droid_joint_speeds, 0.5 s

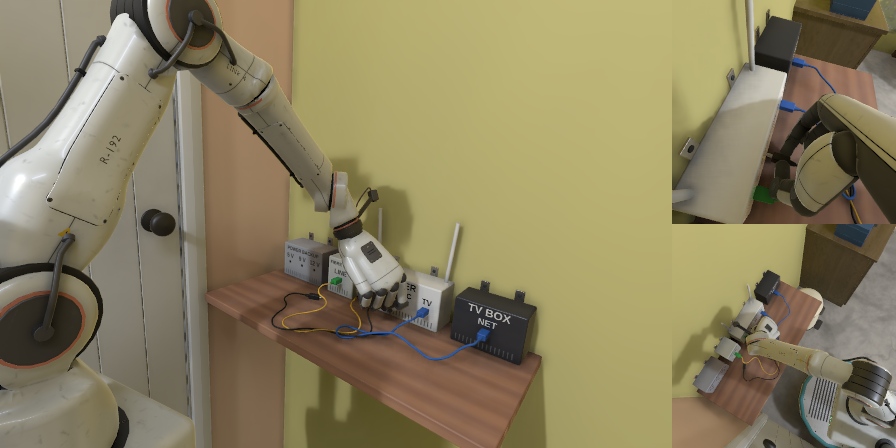R joints 11 23 107 155 -51 -30, 648 -200 856, 42 10 -90, -34 -90 -26, 0, tips 25 51 155, 26 79 157, 9 65 87, -14 62 78, -32 60 71. Torso joints 453. Base. Camera -111 -432 1228, 88 41 -23, 44 -90 5

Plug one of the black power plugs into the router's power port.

[0.00, 0.04, -0.06, 0.02, -0.02, -0.01, 1.00, 0.002, 0.012, -0.006, 0.002, -0.009, -0.005, 0.000, -0.002, 0.001, 0.000, 0.000, 0.000, 0.001, -0.002, 0.002, 0.000, 0.000, 0.000, 0.000]
